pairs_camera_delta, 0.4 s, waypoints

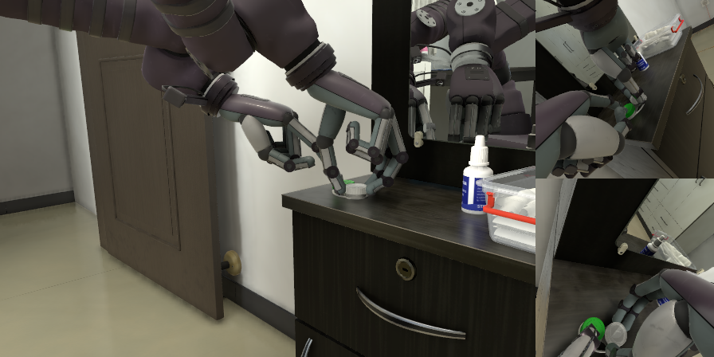R 115 7 641, 5 97 24, 100 -5 0, 23, tips 16 22 139, 24 61 141, 7 60 140, -9 34 59, -22 34 53. L 26 12 707, 30 94 15, -94 26 22, 0, tips 35 -89 105, 30 -118 140, 5 -31 67, -9 -29 61, -21 -31 56. Camera 789, -4 -98 -21

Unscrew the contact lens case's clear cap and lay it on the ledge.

R: position x=+0 y=+1 z=+0 rotation rx=-1.0 ry=-33.7 rz=-7.5 grip=-14 thumb thumb_x=+0 thumb_y=+10 thumb_z=-2 index index_x=-1 index_y=-6 index_z=-2 middle middle_x=+0 middle_y=-4 middle_z=-2 ring ring_x=+0 ring_y=+2 ring_z=-2 little little_x=+0 little_y=+0 little_z=-1 | L: position x=-6 y=+23 z=+6 rotation rx=+1.2 ry=-0.9 rz=+4.6 thumb thumb_x=+0 thumb_y=+0 thumb_z=+1 index index_x=-4 index_y=+32 index_z=+7 middle middle_x=+0 middle_y=+0 middle_z=+1 ring ring_x=+0 ring_y=+0 ring_z=+0 little little_x=+0 little_y=+0 little_z=+0
